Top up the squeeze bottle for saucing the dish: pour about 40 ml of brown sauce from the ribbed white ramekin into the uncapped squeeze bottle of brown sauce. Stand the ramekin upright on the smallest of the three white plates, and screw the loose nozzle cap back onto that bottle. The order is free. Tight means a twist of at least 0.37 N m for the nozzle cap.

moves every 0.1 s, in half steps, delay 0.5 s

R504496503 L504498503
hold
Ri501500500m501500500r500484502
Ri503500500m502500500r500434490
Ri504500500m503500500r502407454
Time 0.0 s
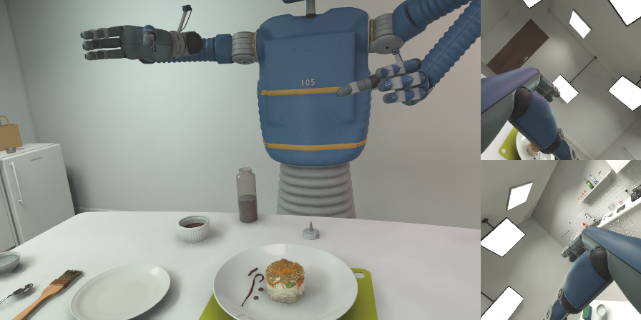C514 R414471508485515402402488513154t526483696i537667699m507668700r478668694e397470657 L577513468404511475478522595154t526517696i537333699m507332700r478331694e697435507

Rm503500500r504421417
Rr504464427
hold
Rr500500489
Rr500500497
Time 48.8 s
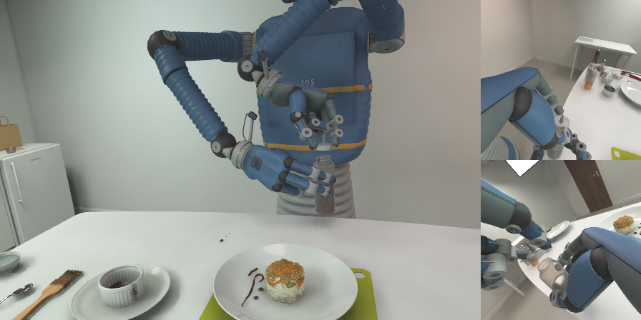C514 R553577478590542509510500401051t526536698i541612700m511613699r482568591e438473557 L555550479515580442403499474022t528458698i528394700m511428602r481431591e591433510

L506496501500500500500
hold
hold
L506496503
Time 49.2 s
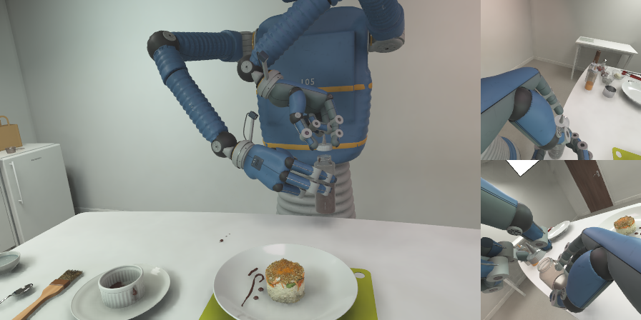C514 R553577479590543509510500400051t526536698i541612700m511613699r482568590e438474557 L555550480516581443404500474021t528458698i528393700m511429607r481433595e591433509

Lm500500501r500500501
R504496501
hold
hold
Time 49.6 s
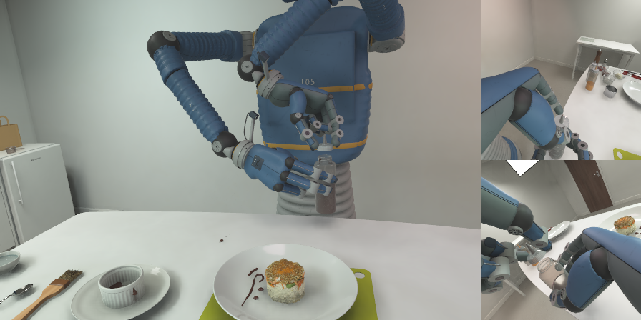C514 R553577478590543509510500400051t526536698i541612700m511613699r482568590e438474557 L555550480516581443404500473021t528458698i528393700m511430608r481433596e591433509

hold
L502496502
hold
hold
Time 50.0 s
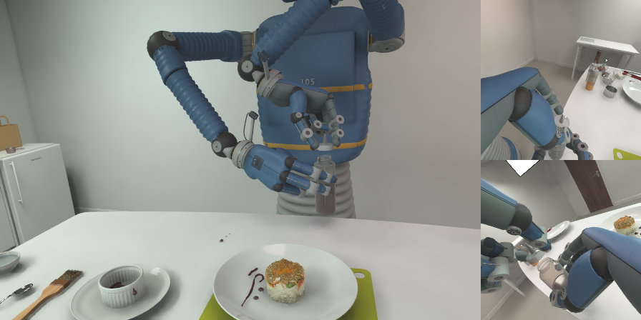C514 R553577478590543509510500400051t526536698i541612700m511613699r482568591e438474557 L555550480516581443404500473021t528458698i528393700m511430609r481433597e592433509

hold
hold
L504500503
L504506503
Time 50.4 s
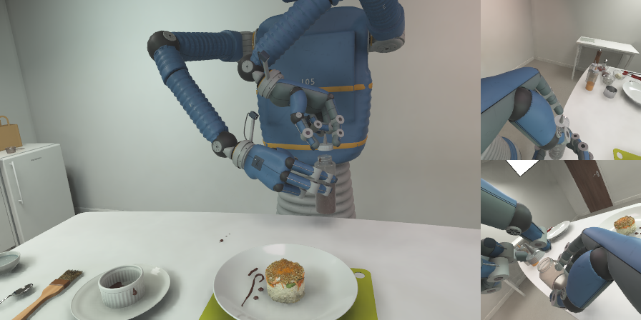C514 R553577478590543509510500400051t526536698i541612700m511613699r482568590e438474557 L555550480516581443404500473021t528458698i528393700m511430609r481433597e592433509

L502514502
L502518502
L502516502
L504512503
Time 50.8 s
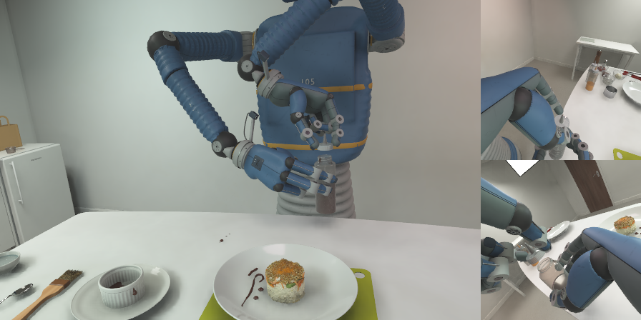C514 R553577478590543509510500400051t526536698i541612700m511613699r482568590e438474557 L555549480516581443404500473021t528458698i528393700m511430609r481433597e592433509

L504508503
hold
hold
hold
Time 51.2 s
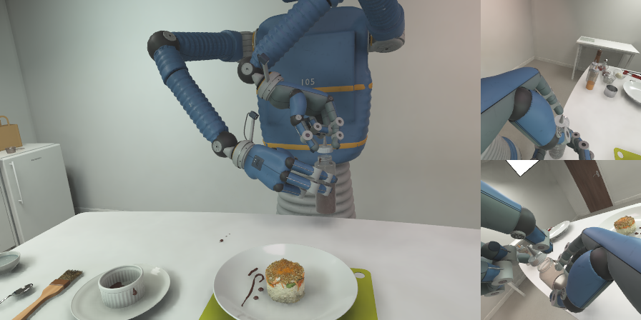C514 R553577478590543509510500400051t526536698i541612700m511613699r482568590e438474557 L555552480516581443404500473021t528458698i528393700m511430609r481433597e591434509

hold
hold
L502498502
hold
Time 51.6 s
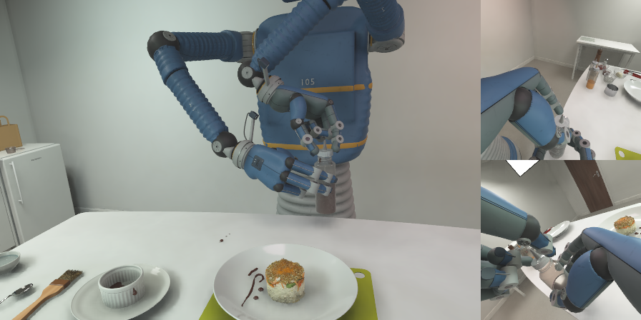C514 R553577478590543509510500400051t526536698i541612700m511613699r482568590e438474557 L555554480516581443404500473021t528458698i528393700m511430609r481433597e590436509

hold
L502498502
L502500502
L502502502
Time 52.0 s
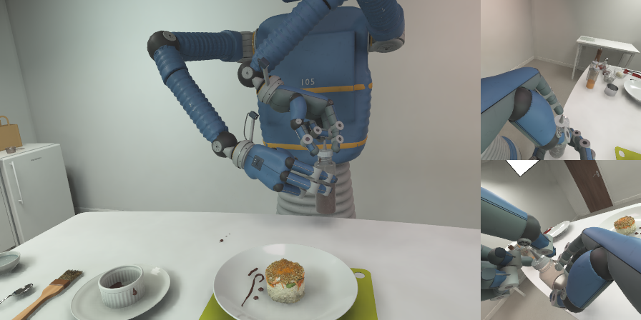C514 R553577478590543509510500400051t526536698i541612700m511613699r482568590e438474557 L555554480516581443404500473021t528458698i528393700m511430609r481433597e590436509

L502504502
L502504502
L504504503
hold
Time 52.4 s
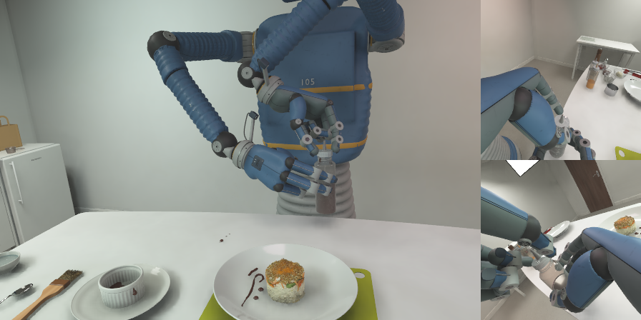C514 R553577478590543509510500400051t526536698i541612700m511613699r482568590e438474557 L555554480516581443404500473021t528458698i528393700m511430609r481433597e590436509

hold
L504500501i501505499
Lt501495499m500499499r500500499
Lt501494499i501506499m500499498r500500498
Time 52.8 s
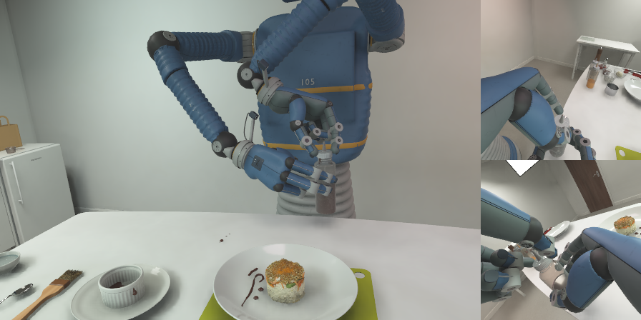C514 R553577478590543509510500400051t526536698i541612700m511613699r482568590e438474557 L555555480516581443404500473021t528458698i528393700m511430609r481433597e589437509

Li500506499m500499497r500499497
Lt500493499i500507499m500499496r500499496
Lm500499496r500499496
Lt501493499m500499496r500499497
